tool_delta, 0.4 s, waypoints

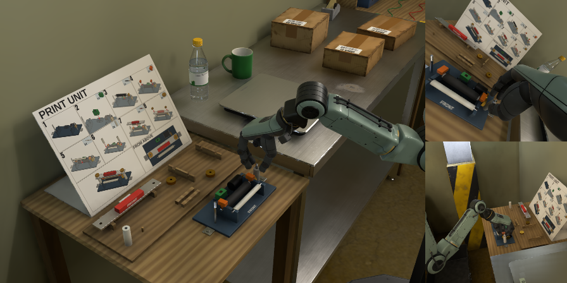R 104 775 1044, -2 100 3, -81 -3 58, 19, tips 20 37 148, 31 73 150, 8 76 150, -13 51 69. Base. Camera 813, -1 56 83, 100 2 0

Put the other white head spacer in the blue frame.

R573527466501501494510t500495500i500507500m501504500r500498509 B500500500
